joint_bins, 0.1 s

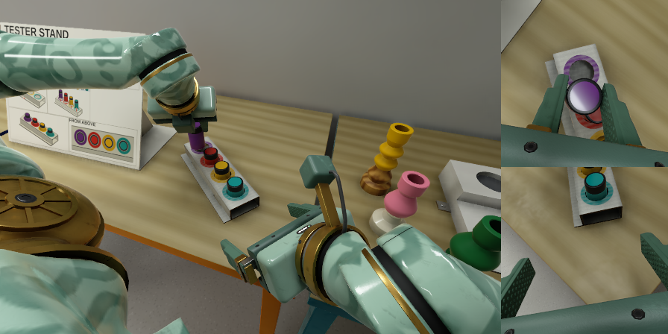R joints 93 1 -82 122 -151 74 20, 348 202 97, 13 78 -62, 99 -15 2, 108. L joints 68 104 -42 142 -149 112 57, 403 477 118, 36 47 -81, 79 -61 1, 33. Torso joints 174. Base. Head 49 41. Camera 200 64 392, 50 56 -66, 75 -66 0

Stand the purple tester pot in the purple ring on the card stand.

128 128 128 128 128 128 128 249 127 127 128 122 128 125 125 60 128 128 128 128 128 128
